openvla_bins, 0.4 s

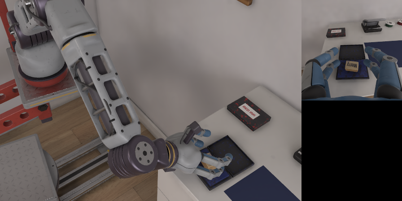R 153 123 834, 75 4 66, 50 62 -61, 65, tips 18 -41 146, 18 40 147, -18 40 147, -18 -40 146. Base. Camera 762, 0 -70 -71

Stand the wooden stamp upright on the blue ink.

128 98 98 128 127 127 133 128 128 128 128 128 128 128 128 128 128 128 128 128 128 128
